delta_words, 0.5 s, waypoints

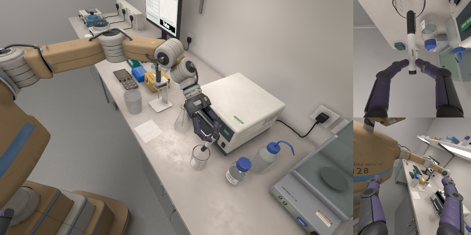R -225 236 12, -28 7 96, 86 -42 28, 126, tips 0 -74 146, 0 74 147. L 148 453 333, 45 63 -63, 81 0 58, 12, tips 0 15 145, 0 -14 146. Camera 679, 5 74 67, 100 -6 0

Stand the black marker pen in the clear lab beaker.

R right 0 L left 2 down 46 away 3 close 12t500492497i500510496
